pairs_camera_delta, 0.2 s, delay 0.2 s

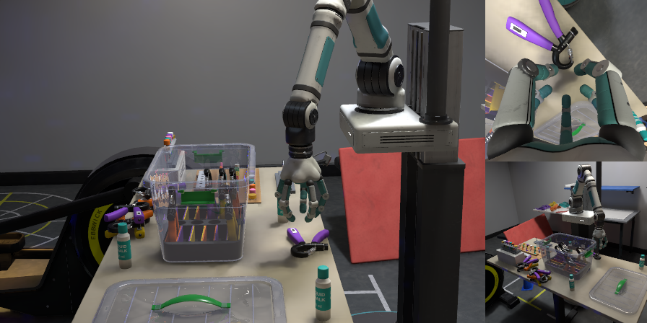R 149 129 1808, 3 96 27, -20 27 -94, 52, tips 0 -34 147, 32 -10 147, 20 27 147, -20 28 147, -33 -10 147. Base. Camera 718, -3 -97 -26

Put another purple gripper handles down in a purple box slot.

position x=-2 y=+81 z=-2 rotation rx=-0.6 ry=-0.5 rz=-0.3 thumb thumb_x=+0 thumb_y=-1 thumb_z=+0 index index_x=+0 index_y=+0 index_z=+0 middle middle_x=+0 middle_y=+0 middle_z=+0 ring ring_x=+0 ring_y=+0 ring_z=+0 little little_x=+0 little_y=+0 little_z=+0 | base forward=+0 left=+0 turn_left=+0.0
